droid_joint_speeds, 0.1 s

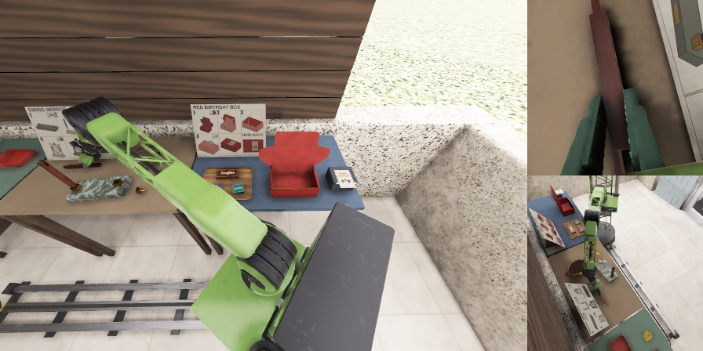R joints -1 69 59 57 30 -83, 1238 122 9, 52 42 -74, 63 -77 0, 18. Torso joints 661. Base. Camera -17 131 758, 36 -54 -76, -83 -56 0

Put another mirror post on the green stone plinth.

[0.00, -0.03, 0.01, -0.03, 0.01, 0.03, 1.00, 0.001, 0.000, 0.000, 0.00]
